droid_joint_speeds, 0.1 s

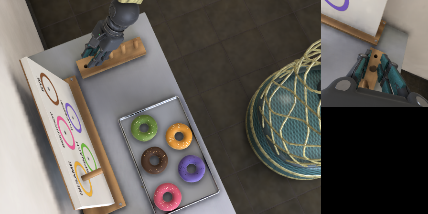R joints 115 36 25 96 55 16 -102, 884 -321 77, 56 12 -82, 21 -98 0, 28. Torso joints 773. Camera 843 234 1428, -8 -24 -97, -95 32 0

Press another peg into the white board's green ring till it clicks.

[-0.01, 0.01, 0.01, 0.00, 0.00, 0.00, -0.01, 0.75, 0.002]
